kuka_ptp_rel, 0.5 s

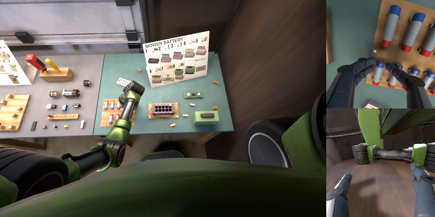R joints 0 -60 99 2 109 0, -1 -227 1275, -13 -2 99, -99 3 -13, 126, tips 0 -75 146, 12 74 147, -12 74 147. L joints -18 8 74 -38 -96 -68, 484 163 883, 2 0 -100, -5 100 0, 23, tips 0 19 145, 12 -19 146, -12 -23 148. Torso joints 814. Base. Head -7 68. Camera 87 -7 1794, 37 -4 -93, -12 -99 0

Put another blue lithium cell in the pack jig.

L: PTP_REL {A1 0.35, A2 -1.09, A3 5.42, A4 0.36, A5 -3.58, A6 -0.74}
L: GRIP(24.8)
L: SET_thumb({thumb_x 0.0, thumb_y 1.3, thumb_z 0.0})
L: SET_index({index_x 0.0, index_y -1.8, index_z 0.9})
L: SET_middle({middle_x 0.0, middle_y 2.4, middle_z -1.1})
